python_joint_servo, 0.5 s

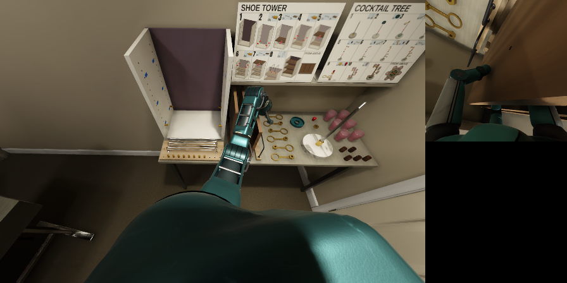R joints 44 48 68 -26 -80 -104, 542 -460 201, 46 -13 -88, 38 92 6, 24, tips 0 -21 153, 17 10 153, -18 10 152. Torso joints 656. Base. Head -23 56. Camera 95 -28 771, 52 -22 -83, -39 -92 0
arm.servo_j([0.761, 0.844, 1.191, -0.451, -1.389, -1.815])
arm.gripper.move(0.024)
arm.move_thumb(0.000, -0.021, 0.153)
arm.move_index(0.017, 0.010, 0.153)
arm.move_middle(-0.018, 0.010, 0.152)
torso.move(0.656)
base.move(0.000, 0.000, 0.000)
head.move(-0.402, 0.976)

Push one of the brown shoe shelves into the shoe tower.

arm.servo_j([0.761, 0.845, 1.189, -0.450, -1.388, -1.815])
arm.gripper.move(0.004)
arm.move_thumb(0.000, -0.020, 0.153)
arm.move_index(0.007, 0.005, 0.152)
arm.move_middle(-0.015, 0.009, 0.152)
